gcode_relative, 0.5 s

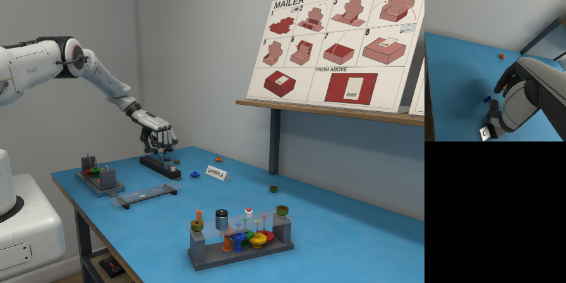R 673 461 28, 4 -6 -100, 70 -71 7, 7, tips 24 46 154, 25 88 157, 9 62 105, -14 57 94, -31 56 84. Base. Camera 93 -605 361, 61 76 -23, 78 -62 -1

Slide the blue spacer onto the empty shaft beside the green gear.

G91 G1 X2.9 Y2.7 Z-13.7 A0.1 B-0.2 C0.4 S7.6
